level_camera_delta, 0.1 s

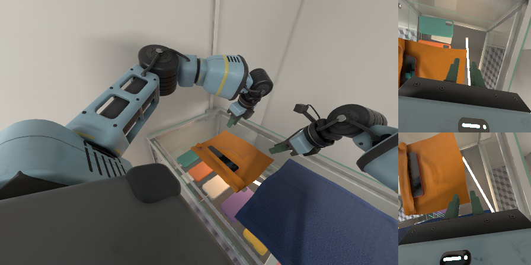R 274 328 345, -33 82 47, 81 -1 59, 26. L 149 324 504, -21 93 29, 80 0 60, 26. Base. Camera 387, 0 60 80, 100 0 0

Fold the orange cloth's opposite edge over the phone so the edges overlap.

R497508501 L498508500 B500500500
